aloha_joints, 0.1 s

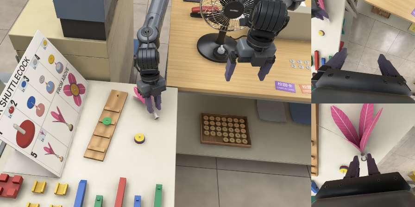R joints -12 -10 19 88 -15 -60 -32, 381 -263 44, 28 12 -95, -41 91 0, 26. L joints 21 -6 -37 91 21 -113 18, 465 -5 300, 0 0 -100, 0 100 0, 94. Torso joints 666. Base. Camera 1069 -350 917, -63 8 -77, 7 100 5
[0.364, -0.108, -0.650, 1.590, 0.359, -1.967, 0.313, 1.00, -0.208, -0.168, 0.333, 1.530, -0.261, -1.046, -0.551, 0.27, 0.666, 0.000, 0.000, 0.000]

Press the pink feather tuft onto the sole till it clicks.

[0.364, -0.108, -0.650, 1.589, 0.359, -1.967, 0.313, 1.00, -0.177, -0.148, 0.317, 1.446, -0.238, -0.994, -0.555, 0.27, 0.666, 0.000, 0.000, 0.000]
